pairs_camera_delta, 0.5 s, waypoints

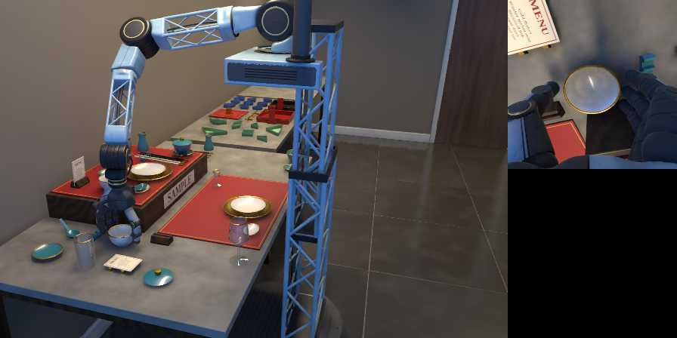R -458 215 1556, -3 93 38, -83 -24 51, 111, tips 0 -71 176, 30 64 178, 0 64 178, -30 64 178. Base. Camera 826, 2 -93 -37

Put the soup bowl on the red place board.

position x=+0 y=+2 z=+1 rotation rx=-0.1 ry=-0.1 rz=+0.2 grip=-32 thumb thumb_x=+0 thumb_y=+16 thumb_z=+0 index index_x=+0 index_y=-21 index_z=+0 middle middle_x=+0 middle_y=-15 middle_z=+0 ring ring_x=+0 ring_y=-22 ring_z=+0 | base forward=+0 left=+0 turn_left=+0.0
